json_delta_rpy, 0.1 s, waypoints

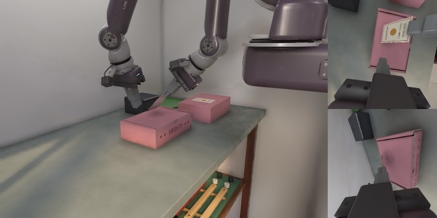R 420 16 146, 72 -1 -69, -69 1 -72, 0. L 478 112 124, -1 -38 -93, -100 2 0, 0. Base. Camera -18 678 318, 54 -79 -28, -83 -56 -1

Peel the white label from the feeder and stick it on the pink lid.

{"right": {"position": {"x": -2.7, "y": -1.6, "z": -8.2}, "rotation": {"roll": 0.1, "pitch": -0.2, "yaw": 0.2}}, "left": {"position": {"x": 0.5, "y": -0.7, "z": 0.3}, "rotation": {"roll": 0.0, "pitch": 0.3, "yaw": 0.2}}, "base": {"forward": 0.0, "left": 0.1, "turn_left": 0.0}}
